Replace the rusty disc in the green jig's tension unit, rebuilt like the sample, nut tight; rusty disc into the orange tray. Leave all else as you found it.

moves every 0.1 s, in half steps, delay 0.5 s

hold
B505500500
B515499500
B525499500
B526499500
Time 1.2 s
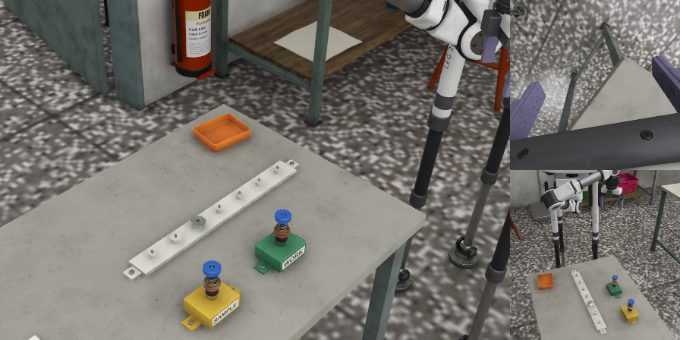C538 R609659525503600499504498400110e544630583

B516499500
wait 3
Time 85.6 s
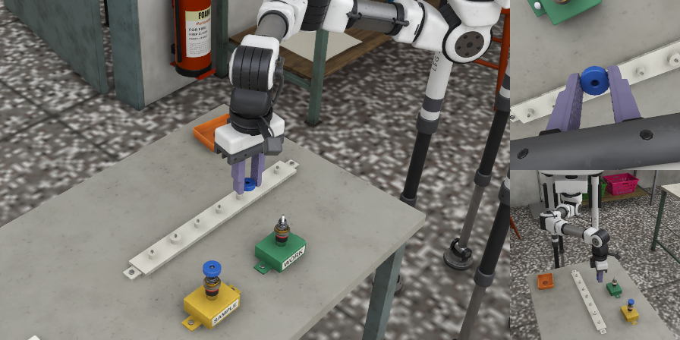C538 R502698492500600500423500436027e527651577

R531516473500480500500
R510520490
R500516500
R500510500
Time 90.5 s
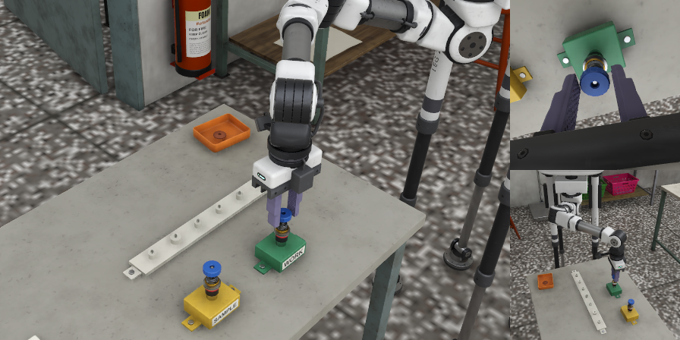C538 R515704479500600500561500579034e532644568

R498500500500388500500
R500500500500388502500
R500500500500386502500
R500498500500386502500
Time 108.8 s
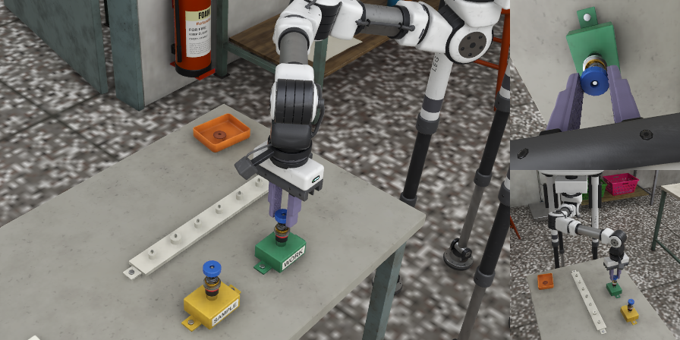C538 R515704479500600500434500575026e530650568

R500500500497614497500
R500500500498614498500
R500500500498612500500
R500500500498606500510
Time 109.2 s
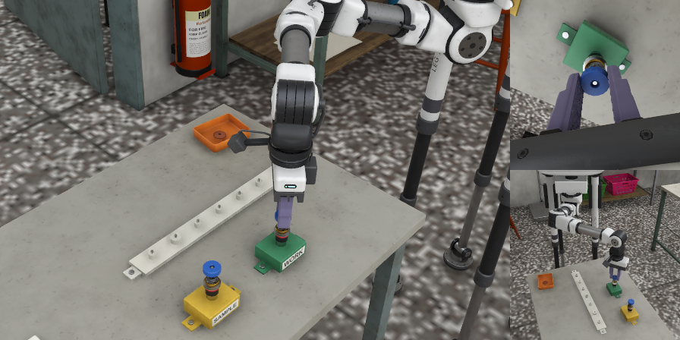C538 R515704479499600501520499598026e531647568

R500500500498574500508
R500500500498530500500
R500500500498468500500
R500500500500420500500
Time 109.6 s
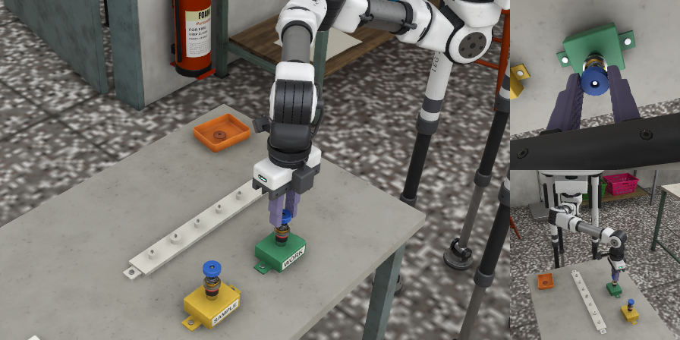C538 R515704479500600501585499552026e532644568

R500500500500396502500
R500500498500390502500
R500500500500390502500
R500500500500390502500
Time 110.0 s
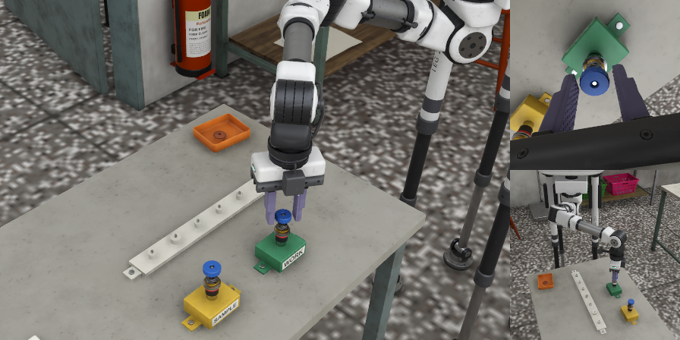C538 R515704479500600500597500525036e533643568

R500500500500390502500
R500500500500390500500
R500500500500392500500
R500500500500392502500
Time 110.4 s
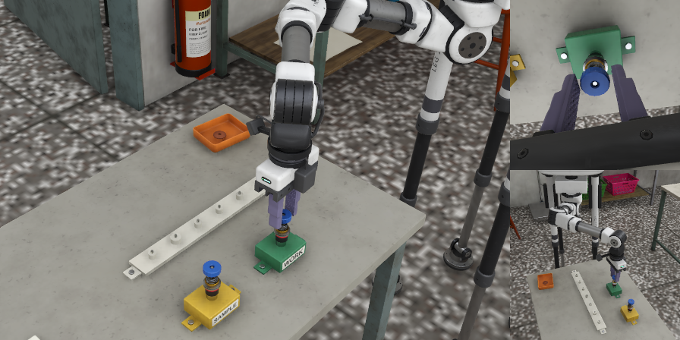C538 R515704479500600500547500589034e531646568

R500500500500390502500
R500500500500390502500
R500500500500390502500
R500502500500392502500
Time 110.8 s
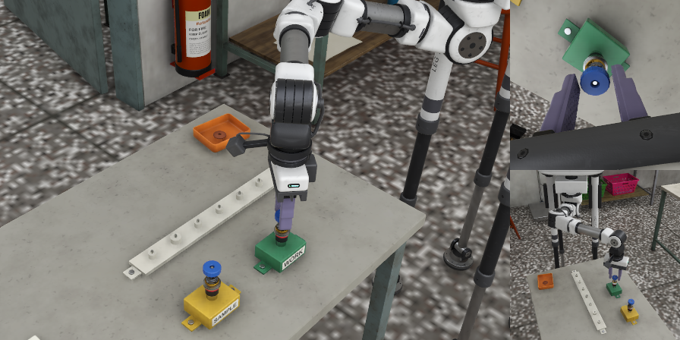C538 R515704479501600500470500595034e530649568

R500500500500392502500
R500500500500390502500
R500500500500390502500
R500500500502390500500
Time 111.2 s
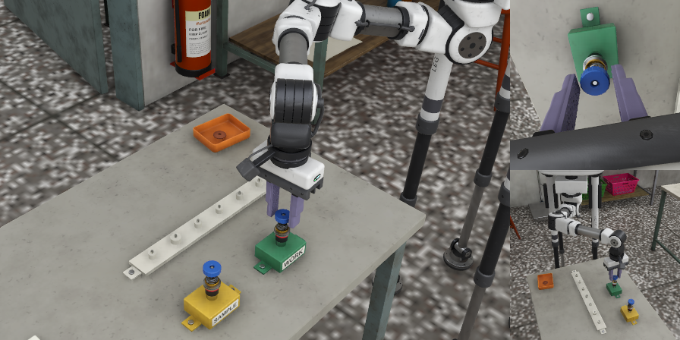C538 R515704479500600500411500546034e530652568

R500500500502390500500
R500500500500392502500
R500500500500392502500
R500500500500390502500
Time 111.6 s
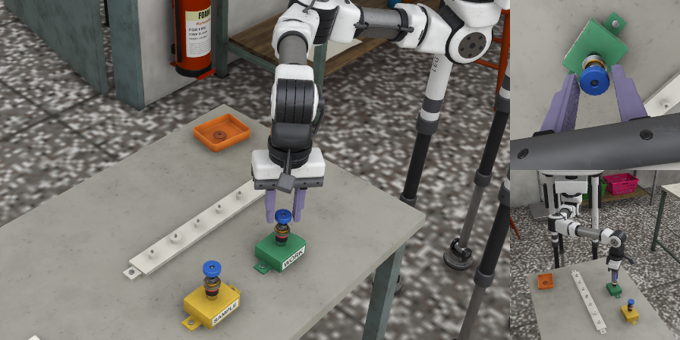C538 R515704479500600500402500478034e529653568

R500500500500390500500
R500500500500392500500
R500500500500392502500
R500500500500390502500
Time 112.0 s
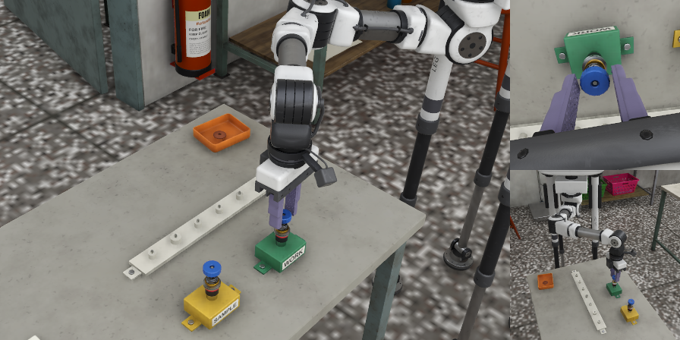C538 R515704479500600500455500411034e529656568

R500500500500390502500
R500500500500396502466
R500502500500428502500
R500502500500464500500
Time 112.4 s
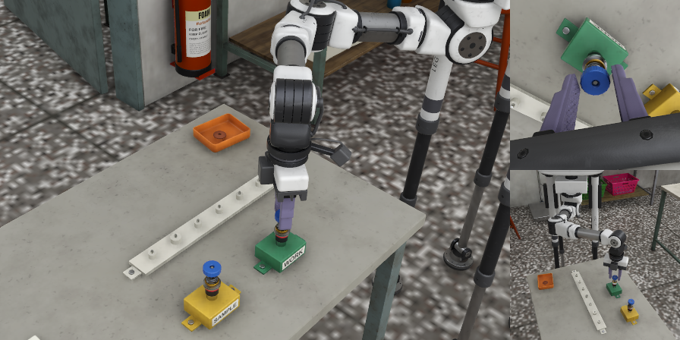C538 R515704479500600500522500402034e529657568

hold
R500500500
hold
hold
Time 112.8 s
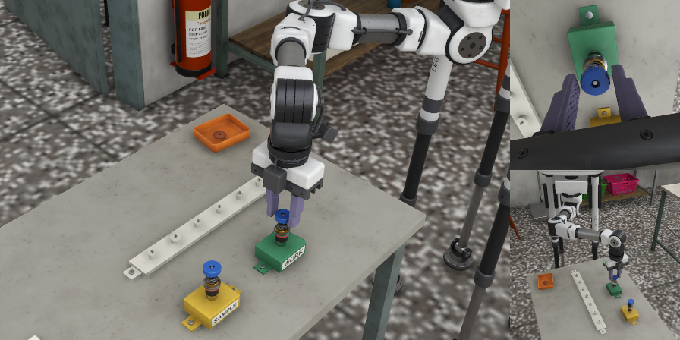C538 R515704479500600500585500447033e528658568

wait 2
R500500500500544500500
R500500500500586498500
R500500500500606498500
R500500498500610498500
R500500498499610496500
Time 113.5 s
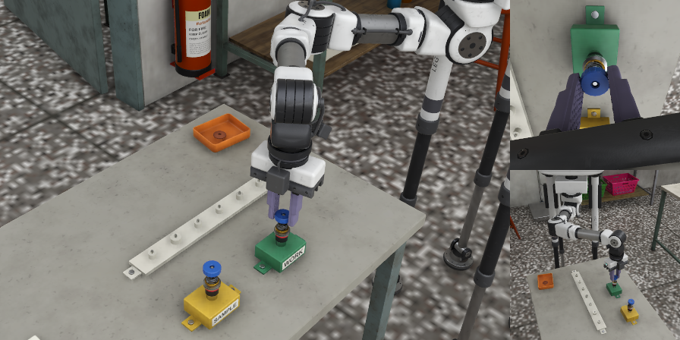C538 R515704479500600500587500451026e528658568

R500500498497610497500e500500498
R500500498498610498500
R500500498498610498500
R500500498496608499500
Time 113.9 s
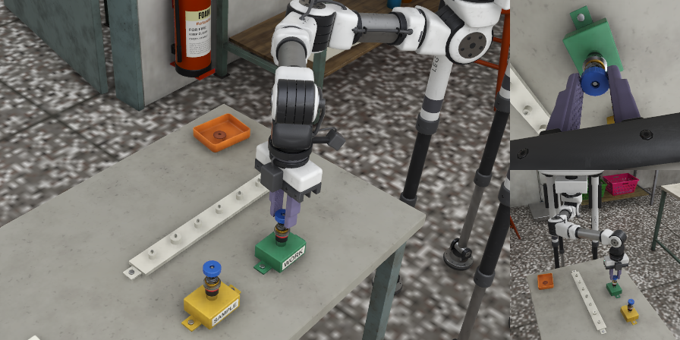C538 R515704479499600500545501411026e529657567

R500500498496608499500
R498500498498610498500
R498500498498610500500
R498500498498610500500
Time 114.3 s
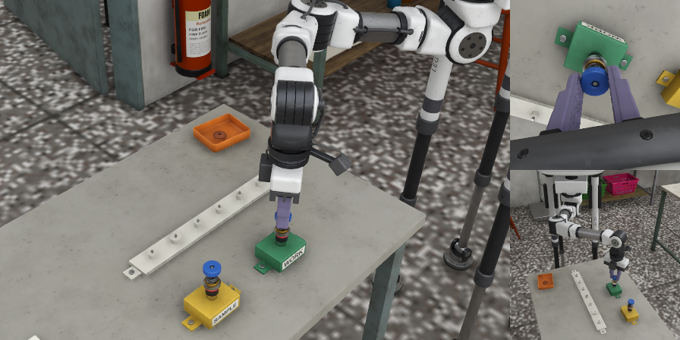C538 R515704479500600501468501405026e529656567

R498500498498610500500
R498500498498610500500
R498500498498608500500e499498506
R498500498498608498500
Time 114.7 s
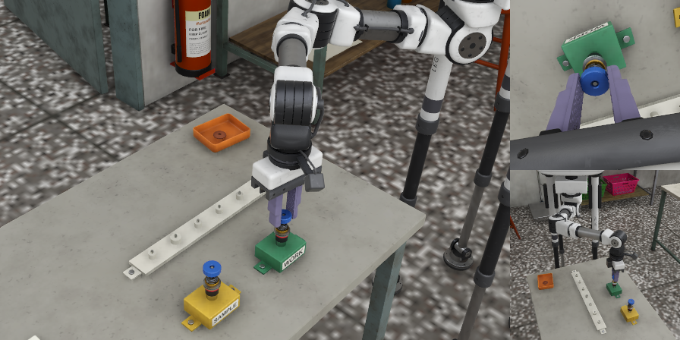C538 R515704479500600501410501456026e529654567

R500500500498610498500
R500500500498610498500
R500500500498610498500
R500500500498610498500
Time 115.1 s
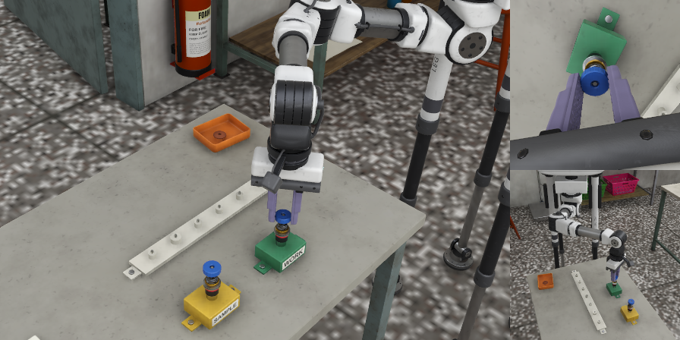C538 R515704479500600501406500533026e530652567

R500500500498610498500
R500500500498608498500
R500500500498602498500
R500500500498572498500
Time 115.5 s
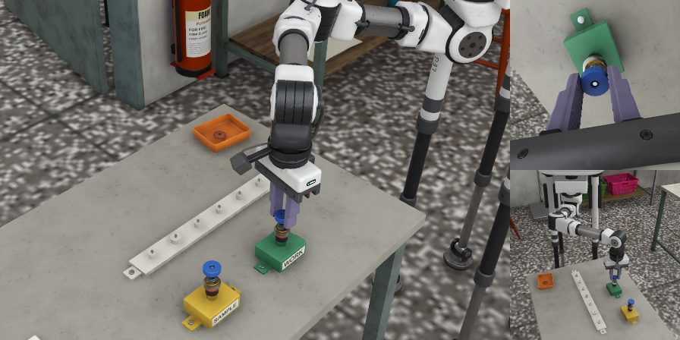C538 R515704479500600501457499590026e530650568

R500500500500538498500
hold
R500500500500506500500
hold
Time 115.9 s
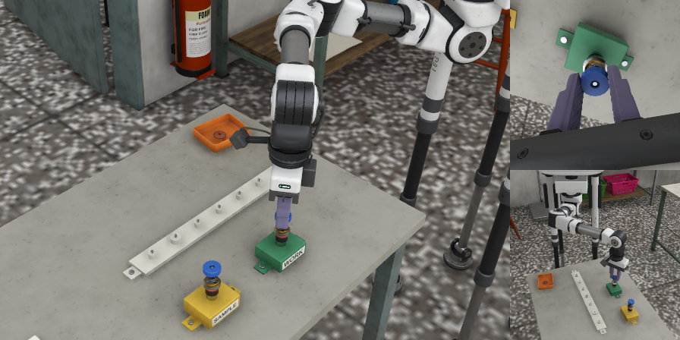C538 R515704479500600501532499595026e531647568

hold
R500500500500526498500
R500500500500548498500
R500500500500540498500
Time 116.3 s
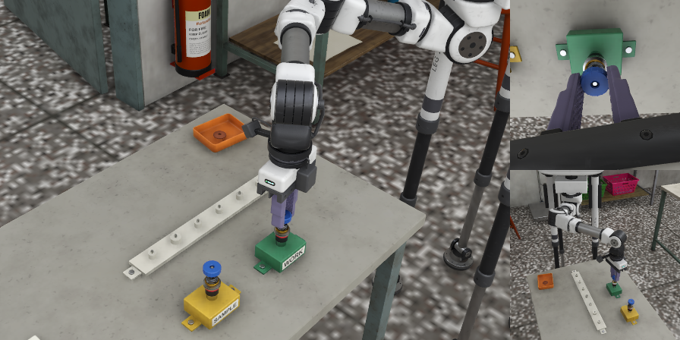C538 R515704479500600500554500584025e531647568

hold
hold
hold
R500500500500502500513
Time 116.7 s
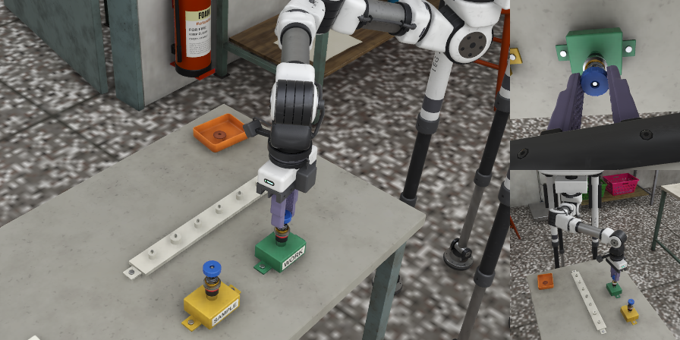C538 R515704479500600500564500577025e531646568

hold
hold
hold
hold
hold
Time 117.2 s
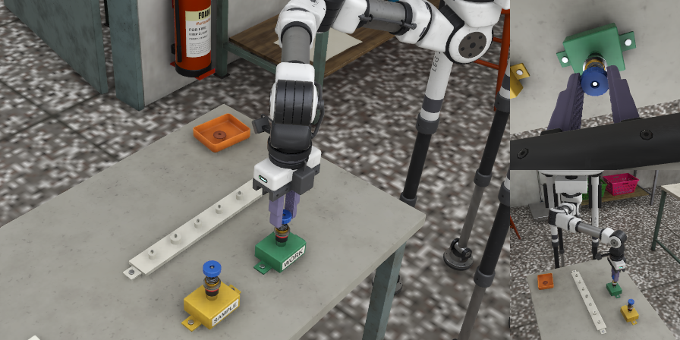C538 R515704479500600500572500569025e531646568

R500488500500500500540
R500470500500500500540
R505446503500500500540
R511422512500500500540
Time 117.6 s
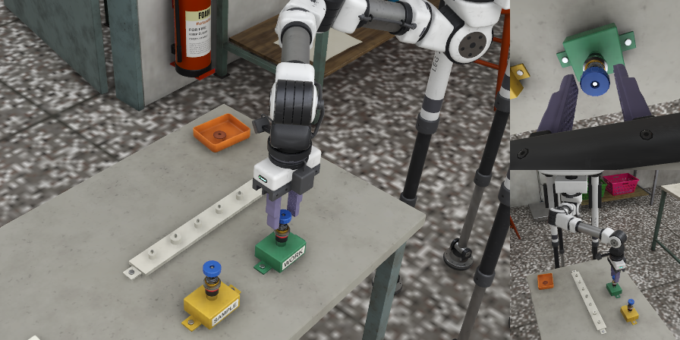C538 R515704479500600501573500569038e531646568

R520416526500500500532
R533426540e503466540
R536458541e491494543
R528494533e485512536
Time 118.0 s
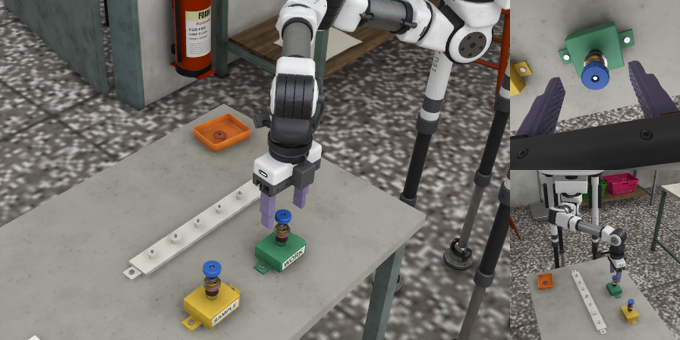C538 R515698479500600501573500569078e532643568

R514514519
R506510509
R502502502
hold
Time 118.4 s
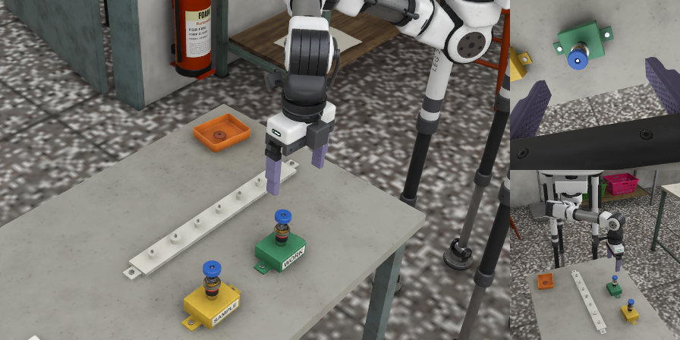C538 R521684486500600500573500569110e533637575

hold
hold
hold
hold
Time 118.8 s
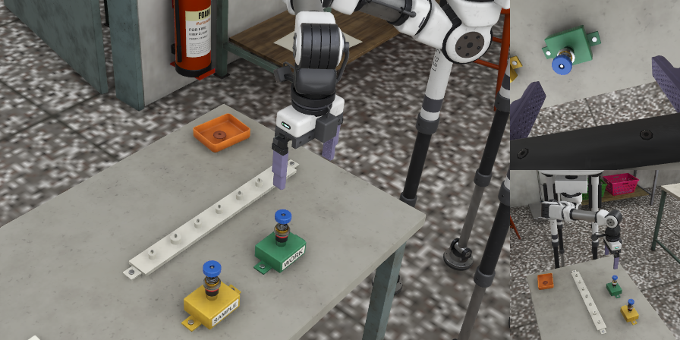C538 R523685489500600500573500569110e531638578

hold
hold
hold
hold
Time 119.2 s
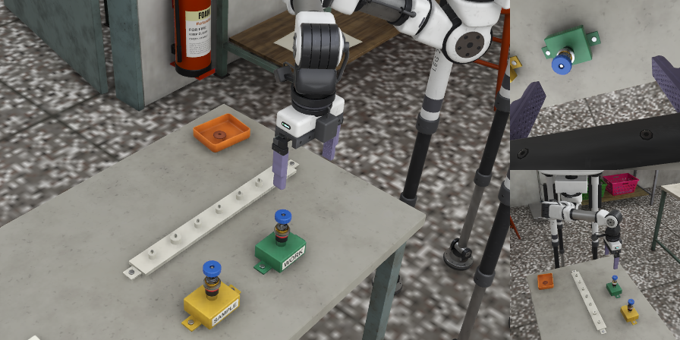C538 R523685489500600500573500569110e532638578

hold
hold
hold
hold
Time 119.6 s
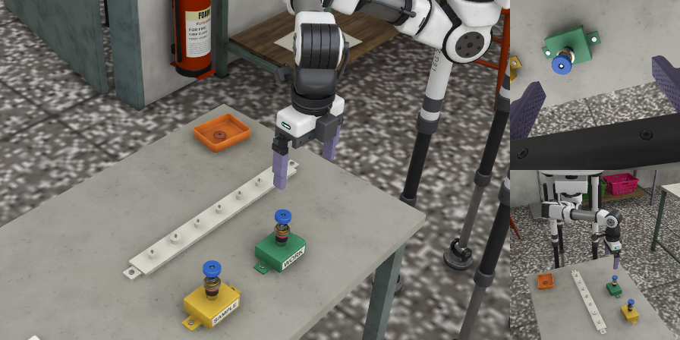C538 R523685489500600500573500569110e532638578

done
